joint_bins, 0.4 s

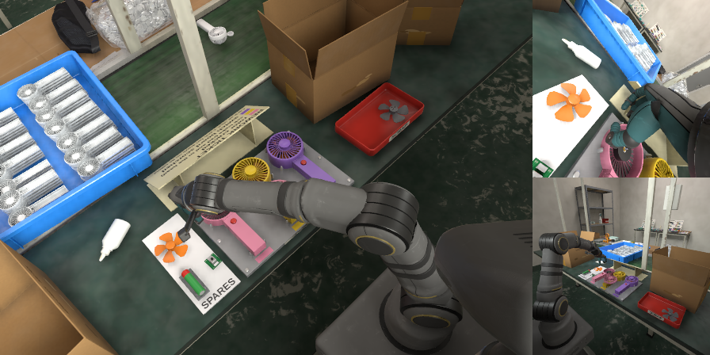R joints -36 18 -10 95 -21 32 36, 536 217 71, 4 0 -100, 99 10 4, 16, tips 14 19 91, 14 60 91, 5 36 62. Torso joints 334. Base. Camera -3 350 922, 47 -31 -83, -66 -74 -10

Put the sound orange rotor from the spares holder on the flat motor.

111 142 121 119 112 132 163 51 128 128 128 128 128 128 128 128 128 128 128 128 128
